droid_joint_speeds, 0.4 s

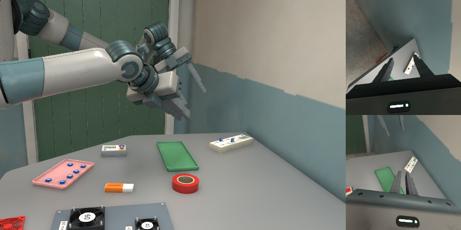R joints 67 8 -66 71 -96 51 -49, 732 198 130, 17 79 -59, 96 1 29, 15. L joints 39 56 -26 116 44 -93 -36, 655 446 136, 56 13 -81, 76 31 58, 70. Torso joints 727. Camera 1075 -509 332, -45 86 -25, 88 47 4

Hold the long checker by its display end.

[-0.22, -0.18, -0.01, -0.04, -0.63, -0.49, 0.87, 0.88, 0.56, -0.42, -0.51, -0.85, -0.20, -0.09, -0.78, 0.45, 0.000]
